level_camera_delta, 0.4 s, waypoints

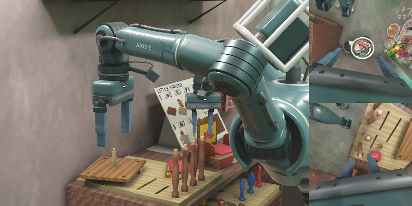R 160 428 1661, 0 100 1, -100 0 -7, 40. L -85 290 1082, 0 100 0, -37 0 -93, 110. Base. Camera 1403, 0 20 98, 100 0 0

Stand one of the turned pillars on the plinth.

R501546500499500501500 L500500500 B500500500
